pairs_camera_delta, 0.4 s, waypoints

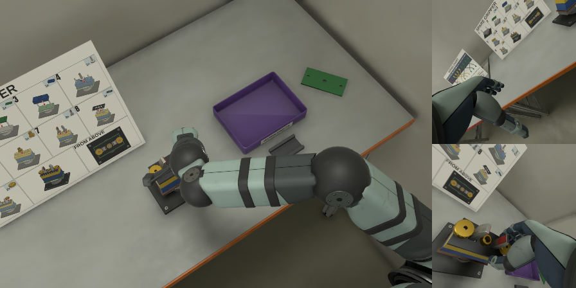R -70 26 1003, 5 44 90, -19 -88 44, 43, tips 12 13 104, 18 66 105, 3 71 106, -11 70 102. L -237 409 778, 5 45 89, 76 57 -32, 81, tips 13 10 103, 18 -89 104, 3 -89 105, -11 -90 102. Base. Camera 1039, -5 -45 -89

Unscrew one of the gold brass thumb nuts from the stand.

R: position x=+6 y=-12 z=+8 rotation rx=+0.1 ry=+3.3 rz=+6.2 grip=-8 thumb thumb_x=+0 thumb_y=+5 thumb_z=+0 index index_x=+0 index_y=-5 index_z=+0 middle middle_x=+0 middle_y=-6 middle_z=-1 ring ring_x=+0 ring_y=-1 ring_z=+0 | L: position x=+0 y=+2 z=-1 rotation rx=+0.1 ry=+0.0 rz=+0.0 | base forward=+0 left=+0 turn_left=+0.1
